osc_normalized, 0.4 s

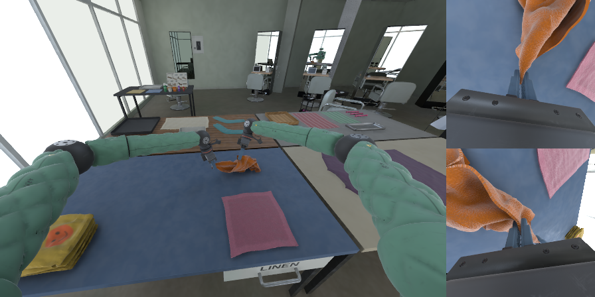R 870 -204 917, -43 37 -83, -81 25 53, 4. L 854 -42 879, -1 -27 -96, -95 -30 9, 6. Base. Head -7 33. Camera 155 -13 1474, 83 -10 -55, -12 -99 0

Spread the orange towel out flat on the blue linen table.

[-0.046, -0.018, 0.180, 0.149, -0.170, 0.130, 1.00, -0.009, 0.086, 0.241, -0.077, 0.136, 0.373, 0.87, 0.000, 0.000, 0.000, 0.000, 0.000]
